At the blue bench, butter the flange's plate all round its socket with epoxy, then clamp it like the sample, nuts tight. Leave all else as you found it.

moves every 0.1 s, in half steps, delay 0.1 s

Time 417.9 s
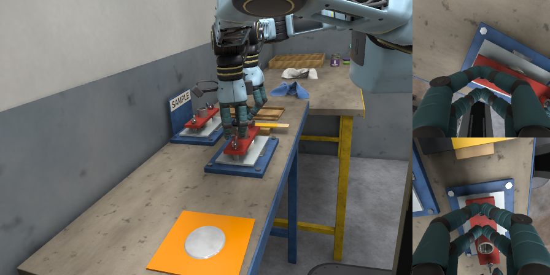C521 R522568459500600500596500471000t519492630i519506630m481508630r481495630e555517528 L509568425500600500473500596000t519504629i519495630m481495629r481505630e521488354

R502498500500352500500 L502498500500350500500t500481488i500530478m500529478r500469477
R502498500500350500500 L502498500500350500500t500488493i500522485m500522486r500477485e502486508
R502498502500350500500 L502498500500352500500t500494496i500514491m500513492r500486491
R502500502500352500500 L502498502498352500500t500501500i500504498m500503498r500495497
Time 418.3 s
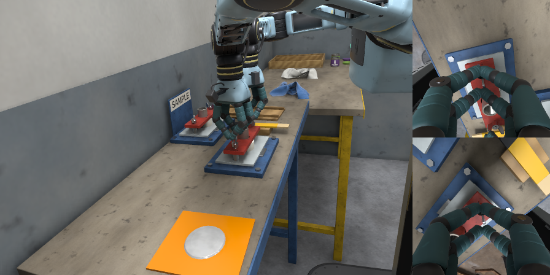C521 R522568459500600500588500547000t519492630i519506630m481508630r481495630e555516528 L509568425500600500413500549000t519505629i519495630m481495629r481505630e521487354

R502500502498352500500 L502500502498352500500t500503501i500498500m500498500r500501499
R502500500498352500500 L502500500500350500500t500503501m500498500e502484510
R502502500498352500500i500497499 L502502500500350500500
R502504500500352500500 L504504500500352500500t500495498i500508496m500508496r500491496
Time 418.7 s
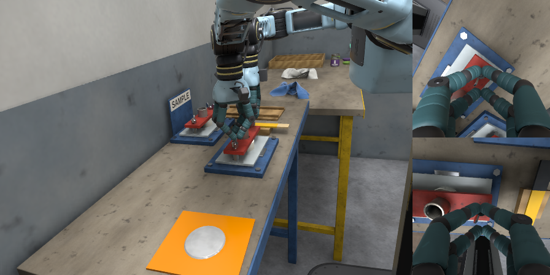C521 R522568459500600500508500600000t519492630i519506630m481508630r481495630e555514528 L509568425500600500412500453000t519508630i519493630m481492630r481507629e522483356

R504514500500382500500 L502512500500382500500t500484492i500522486m500522486r500477486
R502524500500430500500 L502524500500432500500t500477484i500533474m500533473r500467473
R502526500500502502500 L502526500500504500500t500481488i500527480m500528479r500472479
R502518500500572502500 L502520500500572500500t500488493i500519488m500519487r500481487e492514504
